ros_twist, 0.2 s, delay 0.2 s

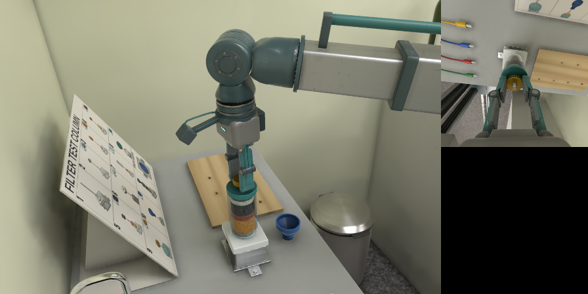R 385 596 195, 1 -1 -100, 98 18 0, 30. Camera -158 760 600, 84 -20 -51, -28 -96 -8

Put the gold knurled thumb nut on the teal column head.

twist: {linear: {x: 0.000, y: 0.000, z: 0.000}, angular: {x: 0.00, y: 0.00, z: -0.02}}
gripper: {position: 0.018}
